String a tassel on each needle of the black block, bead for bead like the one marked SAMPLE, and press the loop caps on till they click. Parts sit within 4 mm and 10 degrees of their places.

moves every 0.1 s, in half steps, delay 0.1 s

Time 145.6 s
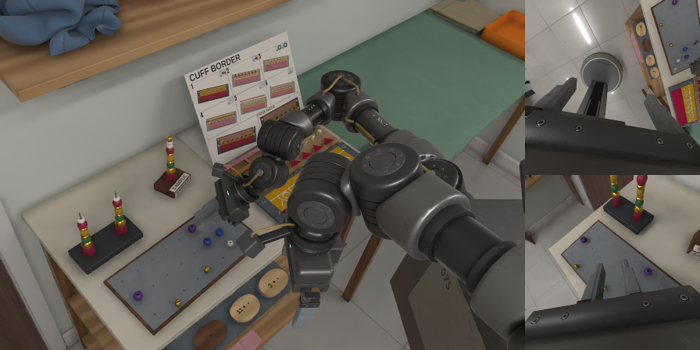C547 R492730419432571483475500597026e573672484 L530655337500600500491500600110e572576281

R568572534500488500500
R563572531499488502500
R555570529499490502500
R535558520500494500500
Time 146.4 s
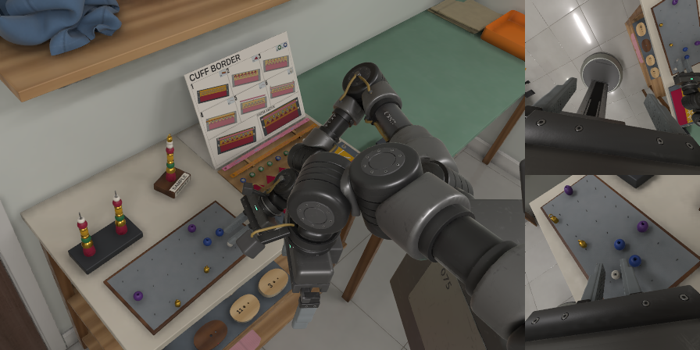C547 R508752427434571476466500594026e586669488 L530655337500600500491500600110e572576281

hold
R500514500
R500530500
R500534500
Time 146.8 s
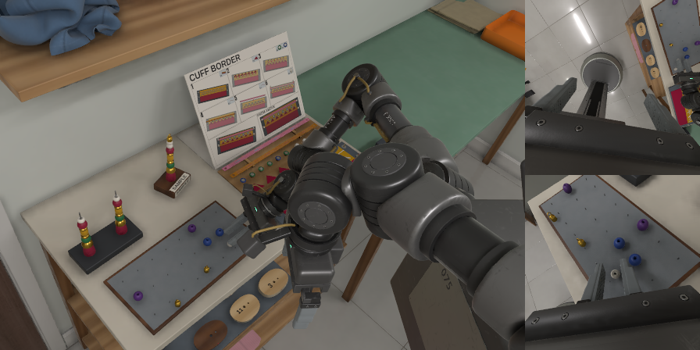C547 R508755427434571476466500594026e586671488 L530655337500600500491500600110e572576281

R502528501
R503516499
hold
hold
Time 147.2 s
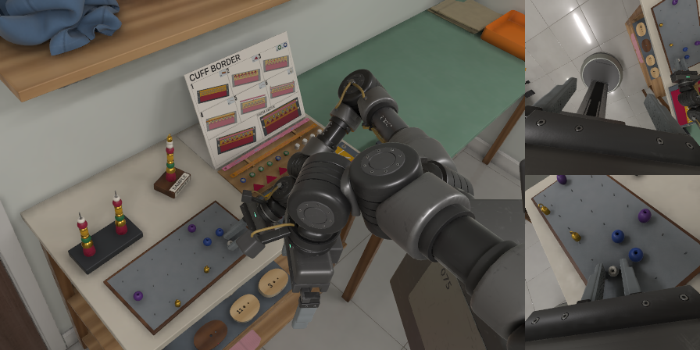C547 R508759427434571476466500594026e585673487 L530655337500600500491500600110e572576281

R500500500500500500486
R498500499
hold
hold
hold
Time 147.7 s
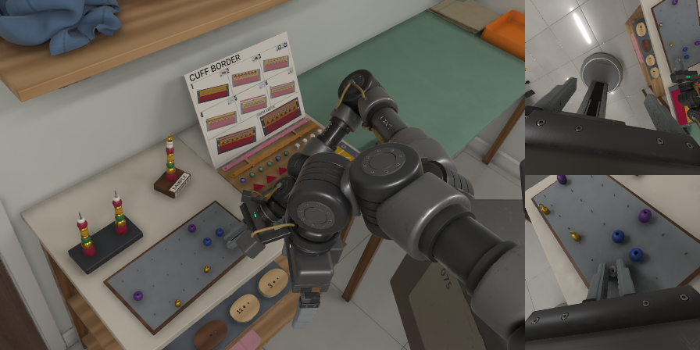C547 R508759427434571476466500594016e585674487 L530655337500600500491500600110e572576281

hold
R500482500500500500495
R498464499
R488440500
R468424503
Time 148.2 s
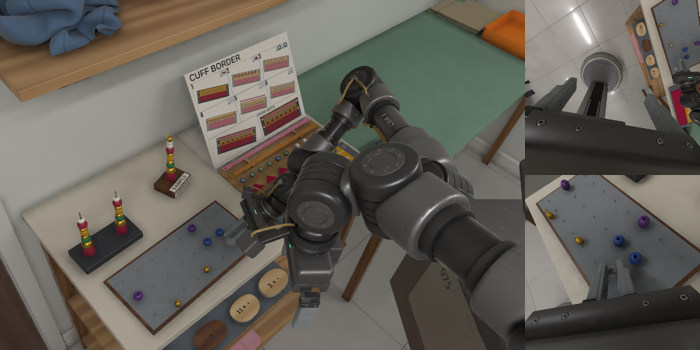C547 R506752427433571476466500594016e586669488 L530655337500600500491500600110e572576281

R443426507
R422440508
R410448508500502500500
R407448509
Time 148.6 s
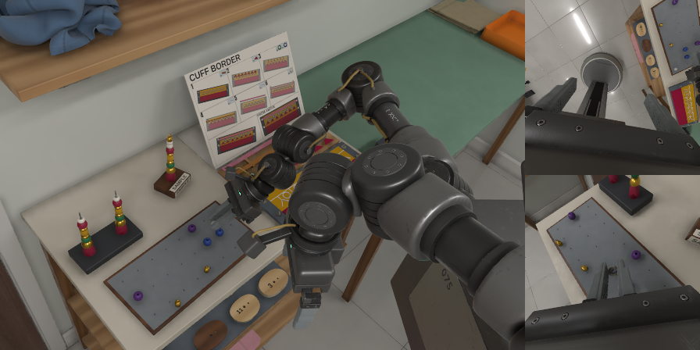C547 R491738428433571476466500594016e581669487 L530655337500600500491500600110e572576281

R409448510500502500500
R410448508500502500500
R410448508e436510475
R408446507500502500500
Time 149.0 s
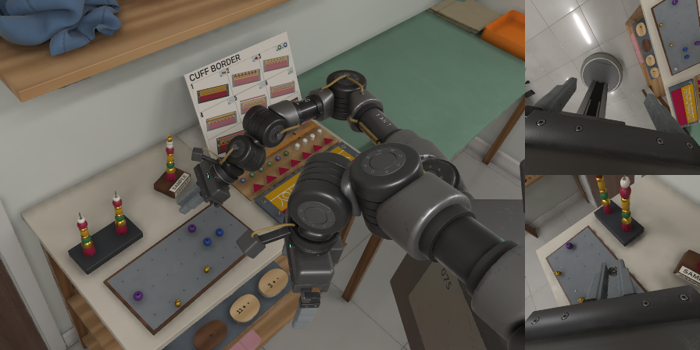C547 R472727431433571476467500594016e569673482 L530655337500600500491500600110e572576281

R410448508
R410450508502504501500
R411454502
R416460498
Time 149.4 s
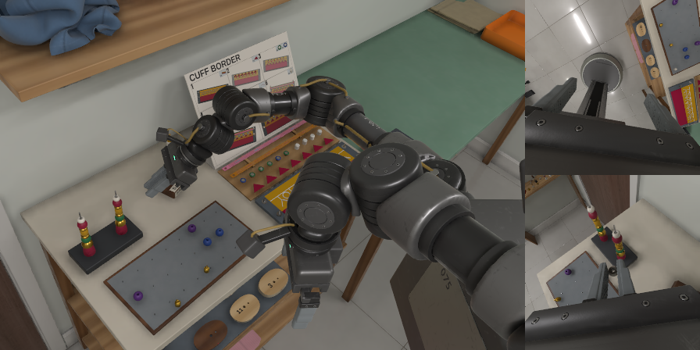C547 R452716432433571478469500595016e554673474 L530655337500600500491500600110e572576281

R437474494
R457488491
R479496497
R495498501500500500500
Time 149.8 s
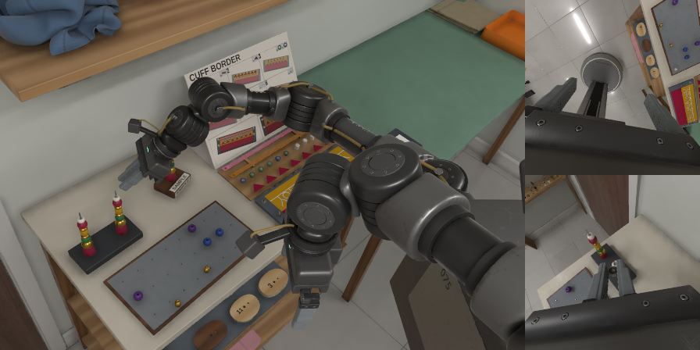C547 R442713431433571478469500595016e545673468 L530655337500600500491500600110e572576281

hold
hold
R487502495
R474504490
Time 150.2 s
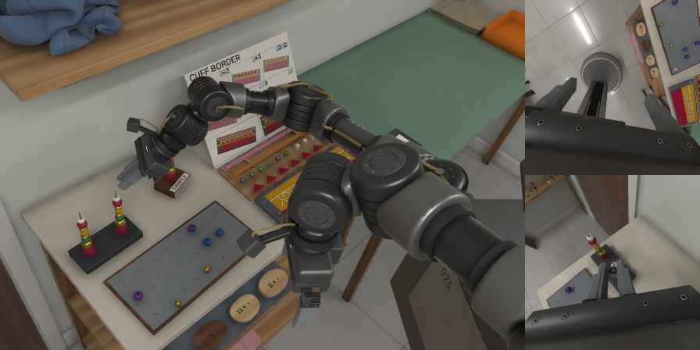C547 R441713431433571478469500595016e544673468 L530655337500600500491500600110e572576281

R475510488
R482516492
R492522498
R499524502
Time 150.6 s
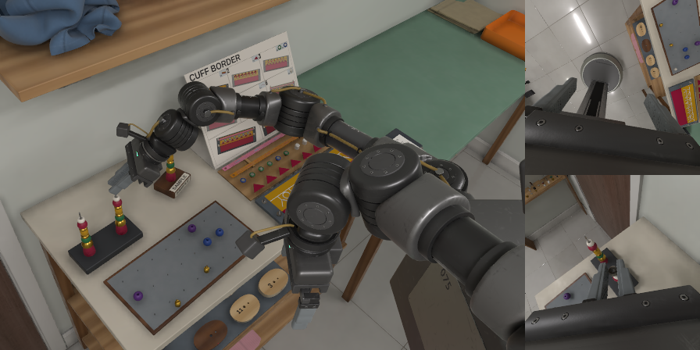C547 R436716429433571478469500595016e541674465 L530655337500600500491500600110e572576281

R502524501
R502522501500500500510
R500512500
hold
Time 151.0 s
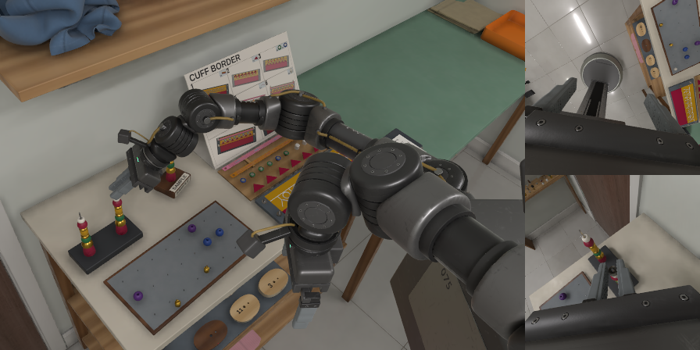C547 R437720430433571478469500595025e541676465 L530655337500600500491500600110e572576281

hold
hold
hold
R516496504
R535490511
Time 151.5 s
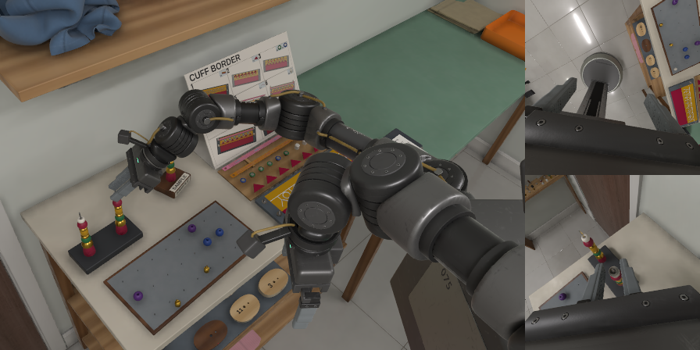C547 R438720430433571478469500595025e542676466 L530655337500600500491500600110e572576281

R558478515500498500500
R576464516500494500500
R580446509500488500500
R579438499500482500500
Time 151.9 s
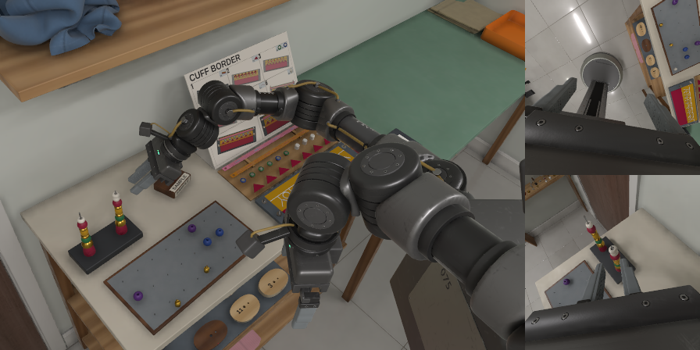C547 R452713433433571476465500594025e554672475 L530655337500600500491500600110e572576281

R583446492498476499500
R592468493498472499500
R592506493500474500500
R591538494500474500500
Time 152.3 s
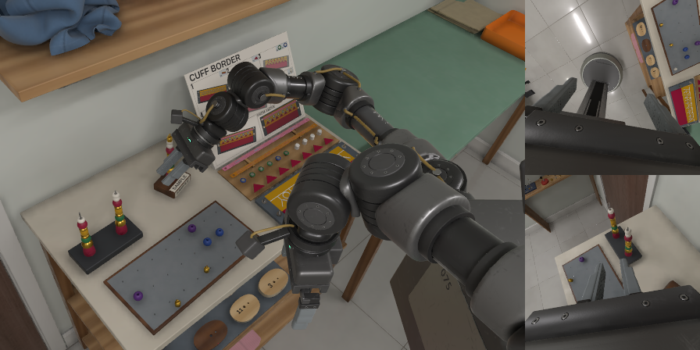C547 R471706432439571465449499586025e568667483 L530655337500600500491500600110e572576281

R585558496498474499500
R583566497498476499500
R582568494498478499500
R582568494500478500500
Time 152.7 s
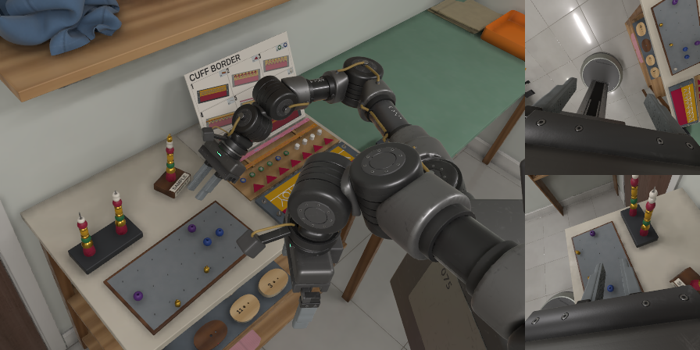C547 R489720431446571454435500576025e583663488 L530655337500600500491500600110e572576281

R579568495500476500500
R579568495500478500500
R581568496500478500500
R582568498500478500500
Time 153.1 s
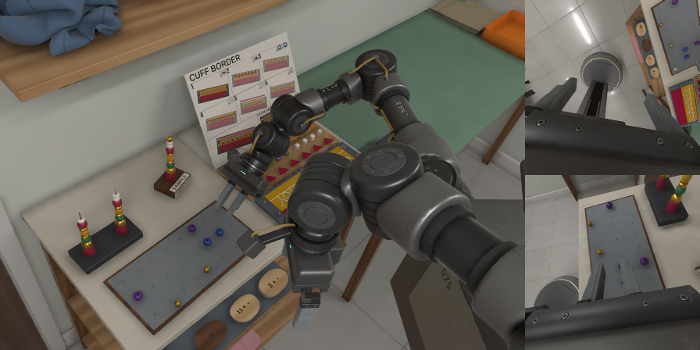C547 R506735429454571446423499564025e591659489 L530655337500600500491500600110e572576281

R573568498498480499500
R562568496498482499500
R540558498
R519544499500496500500
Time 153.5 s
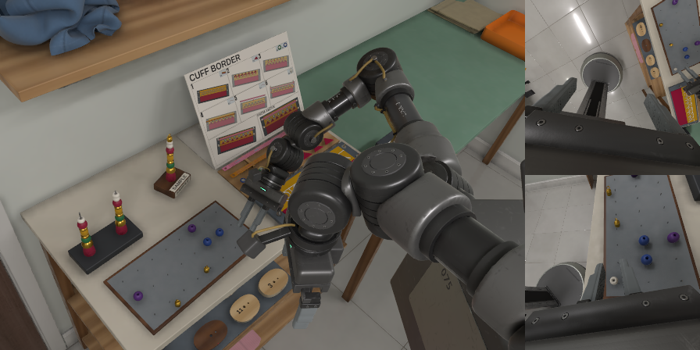C547 R519749429461570441416500555025e592659489 L530655337500600500491500600110e572576281

R505522499
hold
hold
R500500500
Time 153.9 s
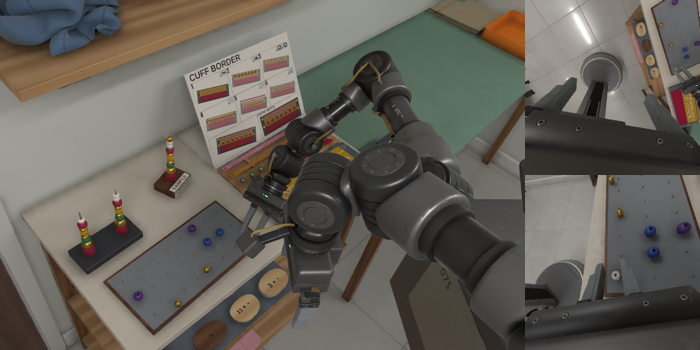C547 R520752429462570440416500554025e591661489 L530655337500600500491500600110e572576281

hold
R500508500
R500522500
R500532500
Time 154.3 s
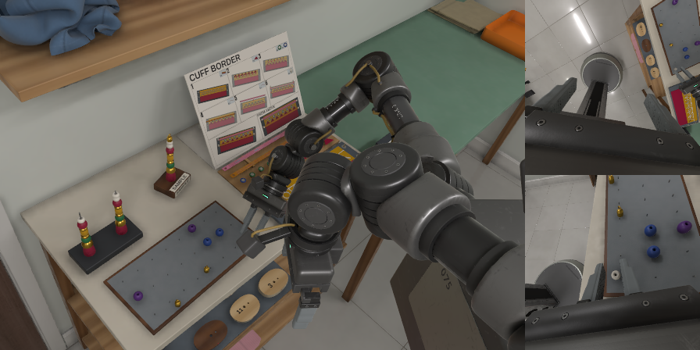C547 R520754429462570440416500554025e591662489 L530655337500600500491500600110e572576281

R499532497
R501522498
hold
R500502500
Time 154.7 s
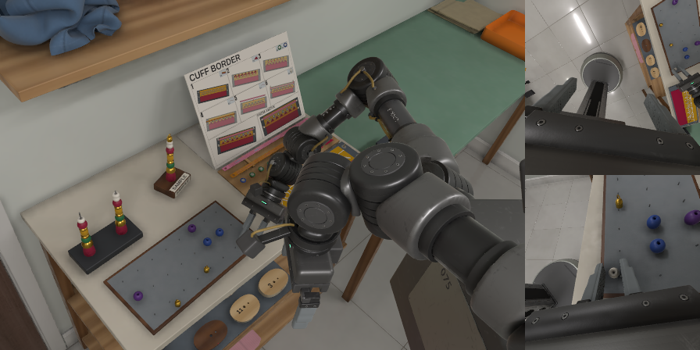C547 R520759429462570440416500554025e589665489 L530655337500600500491500600110e572576281

R500500500500500500487
hold
hold
hold
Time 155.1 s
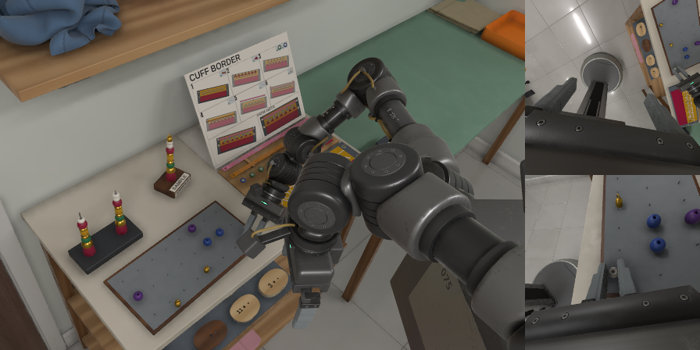C547 R520759429462570440416500554016e589665489 L530655337500600500491500600110e572576281

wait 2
R498482499502500501495
R497464498
R488442497500504500500
R473428494498510499500
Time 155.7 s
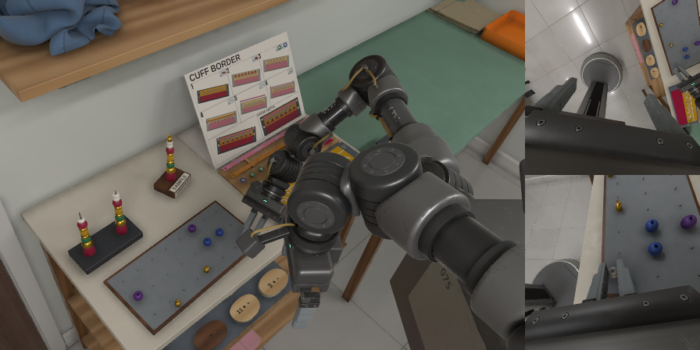C547 R520754429461571441416500555016e591661489 L530655337500600500491500600110e572576281

R445438487500520500500
R420454482500528500500
R408464479500530500500
R407466481500532500500
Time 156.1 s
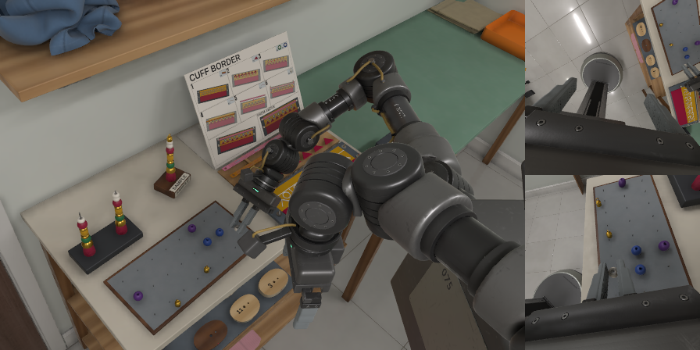C547 R506741426452570447426500567016e587664488 L531655337500600500491500600110e572576281

R409466482500532500500e448536486
R411464481500532500500e439530481
R410464480502534501500
R410466480502534501500
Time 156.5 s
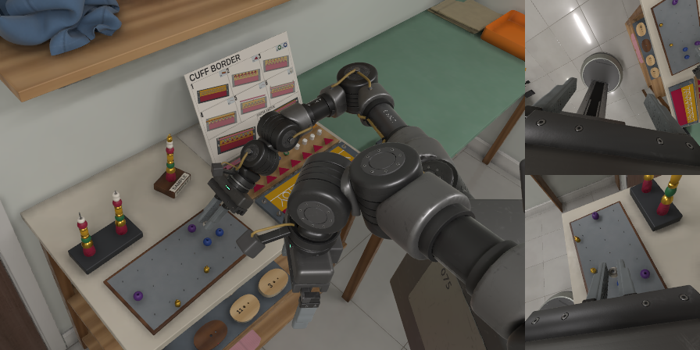C547 R487734422441570460444501583016e574671485 L530655337500600500491500600110e572576281

R410466480500532500500
R410466483501532498500
R410466480501532498500
R410466480502532501500
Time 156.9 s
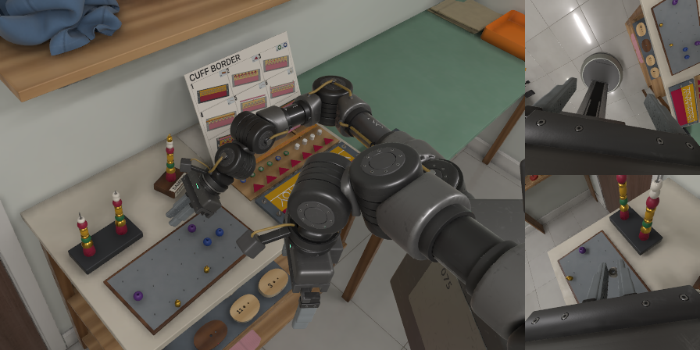C547 R467727419434571475466501594016e556676476 L530655337500600500491500600110e572576281

R410464480502532501500
R411464481502534501500e412490433
R411466481500534500500
R410466483500532500500
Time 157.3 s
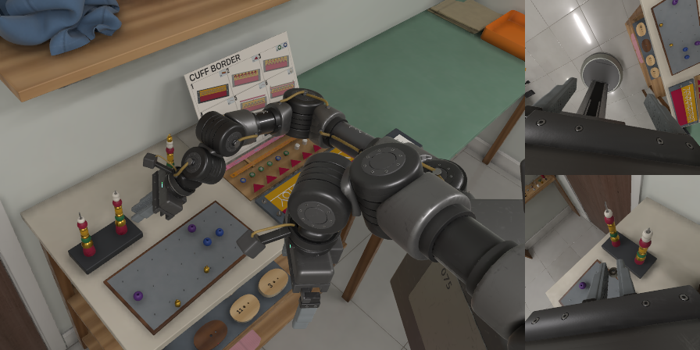C547 R447719415430571492489500599016e538675461 L530655337500600500491500600110e572576281

R416472486503528499500
R421476489503522499500
R437484494502514501500
R458492501
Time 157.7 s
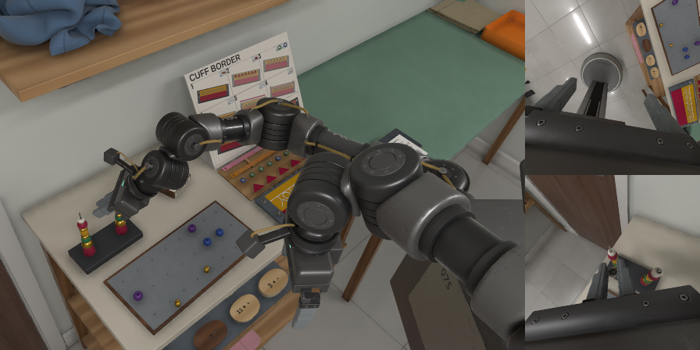C547 R429713412430571506508500600016e524671446 L530655337500600500491500600110e572576281

R479498504
hold
hold
hold
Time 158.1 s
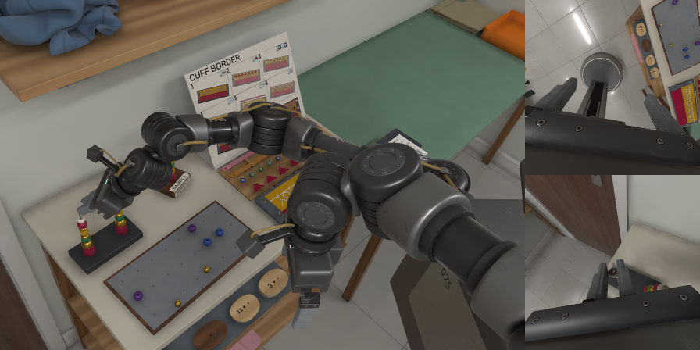C547 R425712412430571507509500600016e523671445 L530655337500600500491500600110e572576281

R486502501
R472504500
R475510499
R484516500
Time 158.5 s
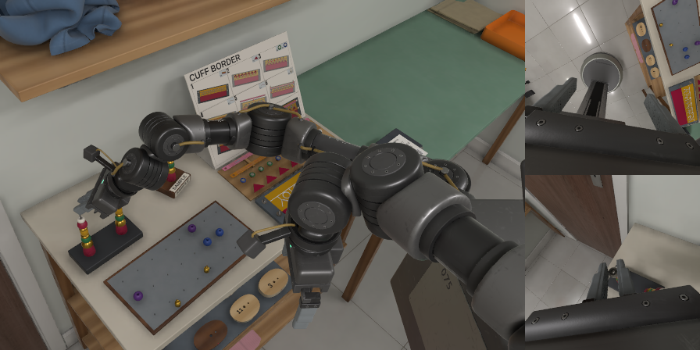C547 R421713412430571507509500600016e522671442 L530655337500600500491500600110e572576281

R493522500
R499524502
R502524501
R502522501500500500510 L500500500
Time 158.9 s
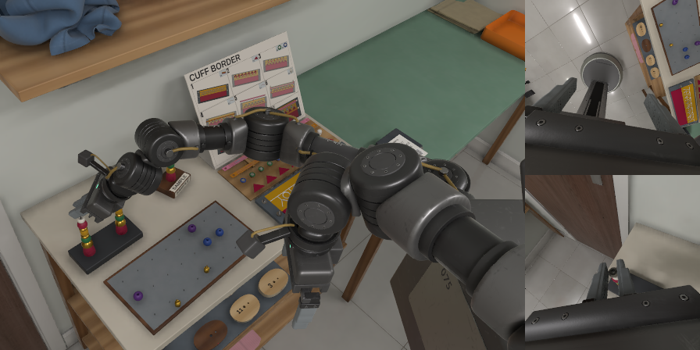C547 R420718413430571507509500600016e522673441 L530655337500600500491500600110e572576281

R500512500
hold
R500498500
hold
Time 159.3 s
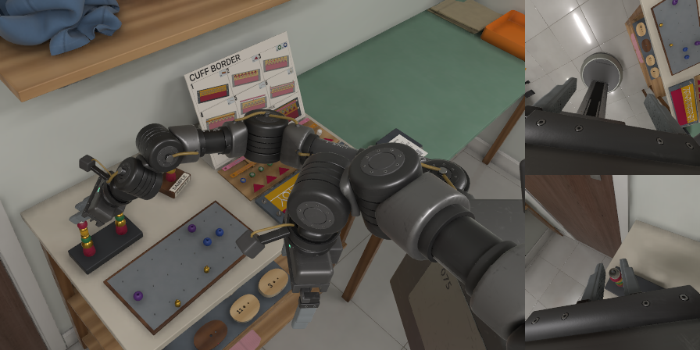C547 R420720413430571507509500600026e522674441 L530655337500600500491500600110e572576281

hold
R517496498
R536490498500500500497
R559480494500498500500
R574468492498492499500
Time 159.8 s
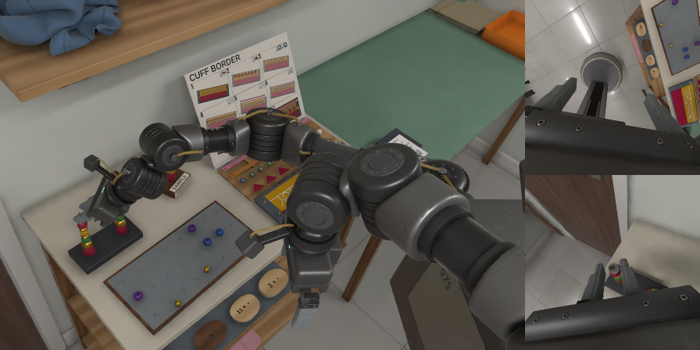C547 R425719412429571507509500600026e525674446 L530655337500600500491500600110e572576281

R576450493498480499500
R571436492500470500500
R571446492501466498500
R575466490499462497500
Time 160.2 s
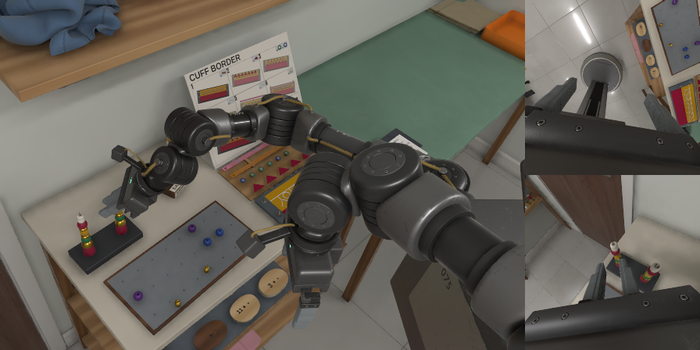C547 R441707411429570495493500600023e533670458 L530655337500600500491500600110e572576281

R575500490499460497500
R577534491500460500500
R574558492500462500500
R574568492498462499500
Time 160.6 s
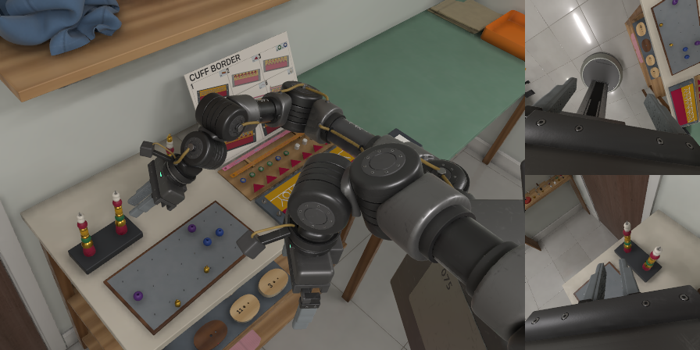C547 R457710409433570476466499594023e546673470 L530655337500600500491500600110e572576281

R574572492498462499500
R574572492498464499500
R572570491500464500500
R574572492500462500500
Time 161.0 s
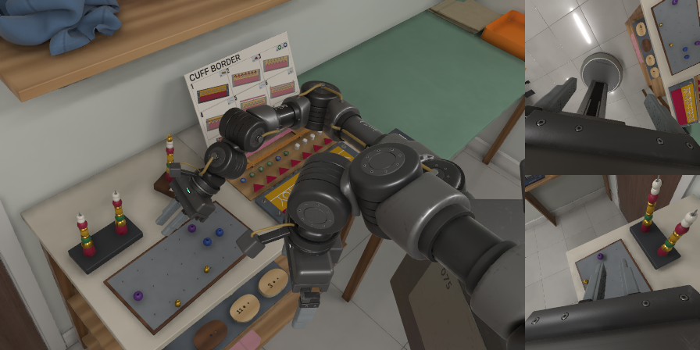C547 R472725407442571460443500582023e560677477 L530655337500600500491500600110e572576281

R575570494498462499500
R572570495498464499500
R566572494500468500500
R557568493500474500500
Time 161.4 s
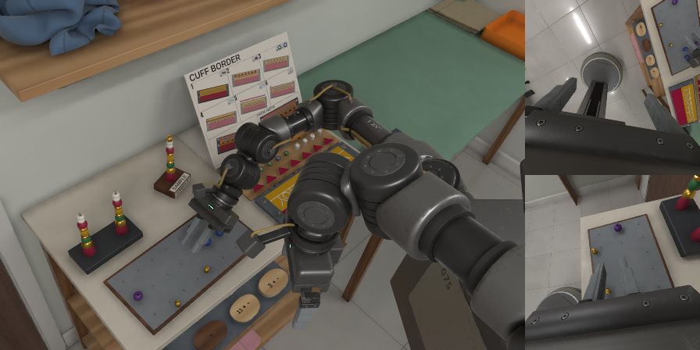C547 R488740405455571445423500563023e568679481 L530655337500600500491500600110e572576281

R536556498500482500500
R515542497
R504524498
hold
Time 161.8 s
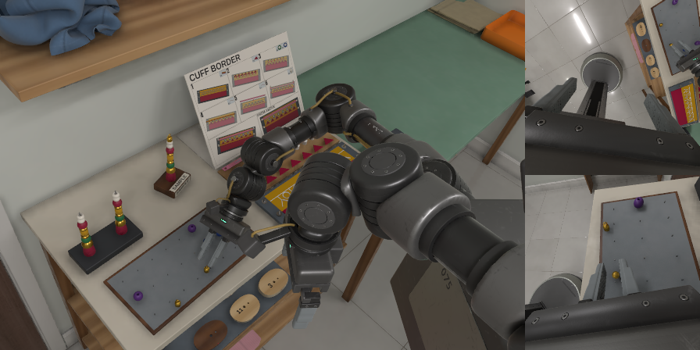C547 R494751405461571441416500555023e569682480 L530655337500600500491500600110e572576281

hold
hold
R500514500
R500530500
R500534500e494512494
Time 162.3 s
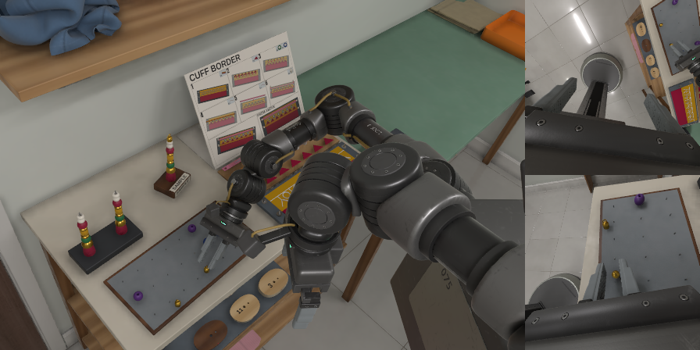C547 R495754405461571441416500555023e569684480 L530655337500600500491500600110e572576281

R500528500e495504497
R500514500e497502498
Re500502500
hold
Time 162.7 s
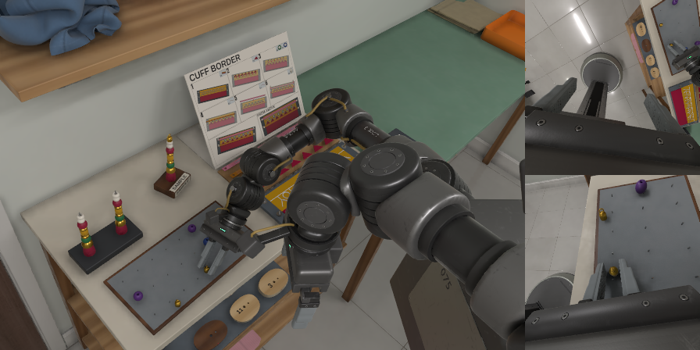C547 R494759405461571441416500555023e568684479 L530655337500600500491500600110e572576281

R500500500500500500478
hold
hold
hold
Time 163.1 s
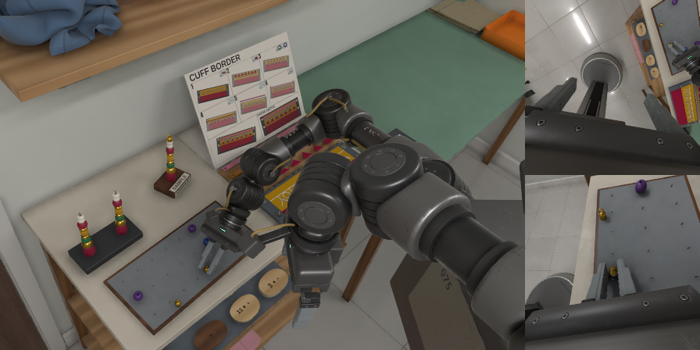C547 R494759405461571441416500555014e568685479 L530655337500600500491500600110e572576281

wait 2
R500484500
R498464499
R491442504500504500500
R480426511500508500500
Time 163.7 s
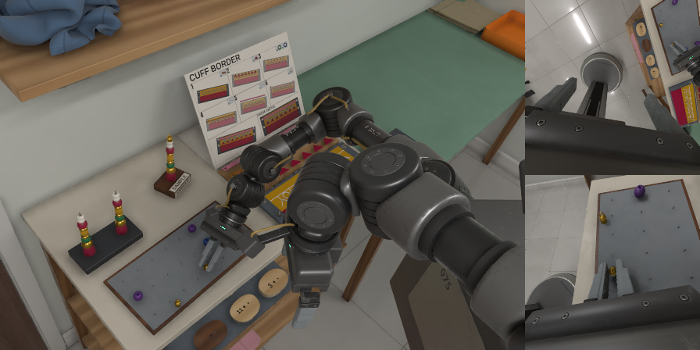C547 R494754405461571441417500555013e569681481 L530655337500600500491500600110e572576281

R460428525500516500500
R441438535500524500500
R428446542500528500500
R425448542500528500500
